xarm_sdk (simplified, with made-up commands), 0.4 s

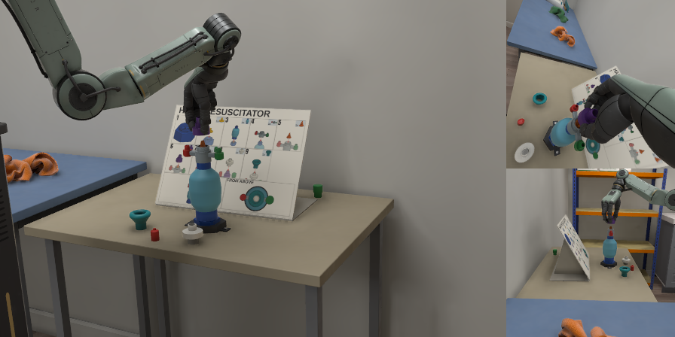R 487 -197 1031, 1 1 -100, 65 76 1, 34, tips 20 29 148, 31 81 150, 8 83 149, -14 51 67. Base. Camera -890 -992 1328, 87 42 -25, 42 -91 -4
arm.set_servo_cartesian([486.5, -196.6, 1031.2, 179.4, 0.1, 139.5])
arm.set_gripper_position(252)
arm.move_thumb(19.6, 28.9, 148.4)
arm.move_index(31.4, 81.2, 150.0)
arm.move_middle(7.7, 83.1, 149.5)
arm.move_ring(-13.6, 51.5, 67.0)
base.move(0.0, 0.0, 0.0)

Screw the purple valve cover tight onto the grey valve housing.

arm.set_servo_cartesian([485.7, -199.7, 1026.7, 179.7, 0.2, 139.7])
arm.set_gripper_position(143)
arm.move_thumb(21.8, 53.8, 141.4)
arm.move_index(28.8, 68.1, 146.0)
arm.move_middle(7.9, 70.6, 145.4)
